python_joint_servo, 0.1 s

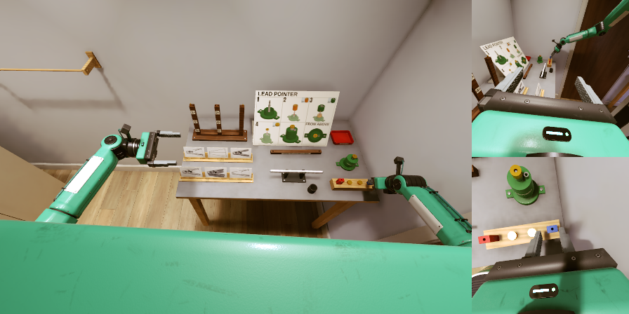R joints 6 50 -21 67 49 -36 -5, 553 -618 92, 49 -11 -86, 3 -99 14, 36. L joints 9 40 -16 86 128 -75 83, 521 246 329, 9 -99 -7, -100 -8 -6, 110. Torso joints 884. Base. Camera 124 3 912, 54 3 -84, 6 -100 0
right.servo_j([0.107, 0.867, -0.365, 1.175, 0.850, -0.626, -0.091])
right.gripper.move(0.036)
left.servo_j([0.152, 0.694, -0.277, 1.501, 2.229, -1.315, 1.448])
left.gripper.move(0.110)
torso.move(0.884)
base.move(0.000, 0.000, 0.000)

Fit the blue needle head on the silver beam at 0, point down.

right.servo_j([0.150, 0.834, -0.385, 1.100, 0.867, -0.604, -0.141])
left.servo_j([0.152, 0.694, -0.276, 1.502, 2.229, -1.315, 1.448])
